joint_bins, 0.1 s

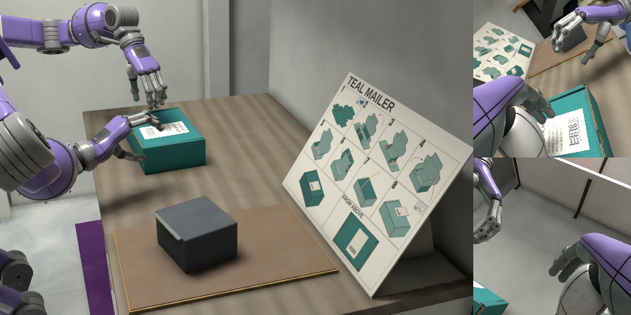R joints 53 82 -84 140 103 73 -58, 411 -229 120, 88 10 -47, 47 6 88, 65, tips 15 7 124, 21 87 125, 4 87 125, -13 87 122. L joints 98 30 -63 104 84 -69 -14, 479 -33 142, 1 -6 -100, -15 99 -7, 68, tips 15 -5 124, 21 -88 125, 4 -89 126, -12 -88 122. Torso joints 376. Base. Camera 30 -1315 633, 44 78 -44, 87 -49 0

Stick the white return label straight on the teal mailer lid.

128 128 128 128 128 128 128 177 128 128 128 128 128 128 128 128 128 128 128 128 124 140 135 130 135 130 121 180 128 128 128 128 128 128 128 128 128 128 128 128 128 128 128 128
